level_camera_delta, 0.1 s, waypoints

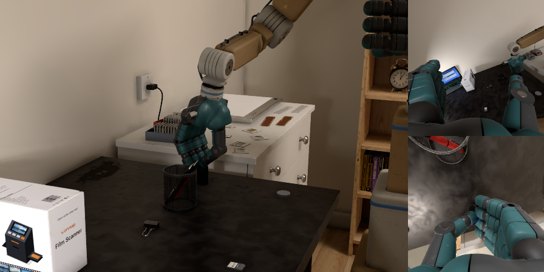R -5 464 1449, -14 98 13, -80 -19 57, 0, tips 0 -10 180, 43 8 184, 14 8 184, -14 8 184, -43 8 184. L 316 92 1007, -93 7 35, 35 39 85, 156, tips 0 97 180, 43 -93 183, 14 -93 183, -14 -93 183, -43 -93 183. Camera 1282, 0 27 96, 100 0 0

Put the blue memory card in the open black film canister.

R501502501500500501500t500495500i500504500m500505500r500505500l500504500 L500500501500500500500
